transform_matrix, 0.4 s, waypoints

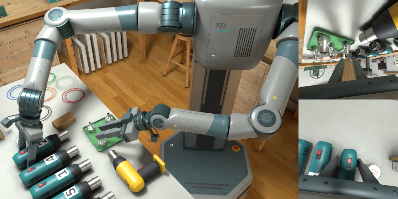R 470 -769 821, 25 -25 -94, -71 -70 0, 69. L 375 -493 883, -8 -89 -46, 100 -9 0, 32. Camera 1108 -246 1724, -74 -6 -67, -7 100 -1
right matrix: 0.656 -0.713 0.248 0.470 -0.667 -0.702 -0.251 -0.769 0.353 -0.001 -0.936 0.821; gripper: 0.069
left matrix: 0.037 0.996 -0.082 0.375 0.454 -0.089 -0.887 -0.493 -0.890 -0.004 -0.455 0.883; gripper: 0.032

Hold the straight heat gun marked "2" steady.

left matrix: 0.044 0.996 -0.077 0.373 0.447 -0.089 -0.890 -0.493 -0.893 0.005 -0.450 0.860
